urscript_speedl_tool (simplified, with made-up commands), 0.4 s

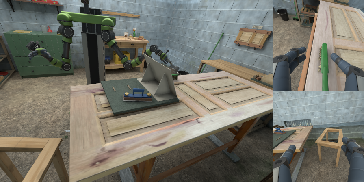R -793 376 1077, 45 17 -88, -89 0 -46, 124, tips 0 -71 146, 12 70 147, -12 70 146. L 394 397 1331, 71 64 28, 42 -7 -91, 65, tips 0 42 145, 12 -41 147, -12 -41 147. Base. Camera 1373, 5 51 86, 100 -10 0

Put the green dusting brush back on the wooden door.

halt
